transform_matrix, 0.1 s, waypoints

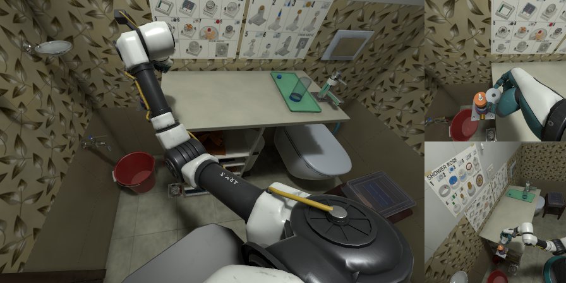R 715 -186 157, 40 37 -84, 68 -74 0, 23, tips 15 21 124, 15 73 125, 6 45 63, -10 43 56, -22 41 51. Base. Head -34 45. Camera 125 -48 474, 48 -39 -78, -55 -83 8
matrix: 0.619 0.676 0.399 0.715 0.568 -0.737 0.368 -0.186 0.543 -0.001 -0.840 0.157; gripper: 0.023; thumb: 0.015 0.021 0.124; index: 0.015 0.073 0.125; middle: 0.006 0.045 0.063; ring: -0.010 0.043 0.056; little: -0.022 0.041 0.051
base: 0.000 0.000 0.000
head: -0.594 0.787

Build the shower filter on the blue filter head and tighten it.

matrix: 0.620 0.676 0.398 0.745 0.568 -0.736 0.367 -0.159 0.542 -0.001 -0.841 0.151; gripper: 0.009; thumb: 0.015 0.035 0.121; index: 0.016 0.059 0.122; little: -0.021 0.041 0.051
base: 0.000 -0.001 0.000
head: -0.589 0.786
